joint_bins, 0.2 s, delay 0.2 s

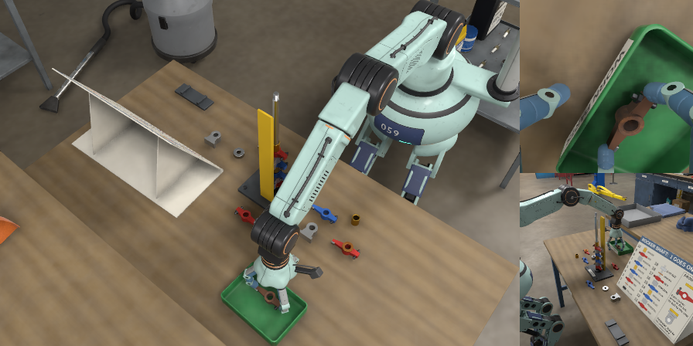R joints 4 58 54 1 57 5, 636 -47 26, 0 0 -100, 98 -17 0, 80, tips 0 -47 147, 42 24 147, -42 24 147. Torso joints 205. Base. Camera 1076 217 1171, -49 -33 -80, -53 85 -2

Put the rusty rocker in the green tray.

128 128 127 128 128 128 116 128 128 128 128 128 128 129 128 128 128 128 128 128
